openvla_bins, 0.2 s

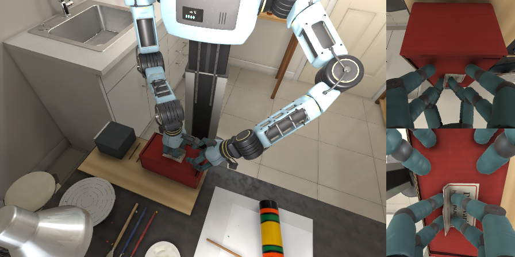R -63 78 808, 1 56 83, -40 76 -51, 5, tips 18 -12 130, 19 9 130, -19 9 130, -19 -12 131. L 9 100 777, -69 24 69, -38 69 -62, 39, tips 19 27 131, 19 -28 131, -19 -28 131, -19 28 131. Base. Camera 785, 4 -64 -76

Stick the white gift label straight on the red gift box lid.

127 128 128 128 128 128 46 128 126 128 128 130 128 128 130 127 128 126 128 128 128 128 128 128 128 103 128 128 128 128 128 128 128 128 128 128 128 128 128 128 128
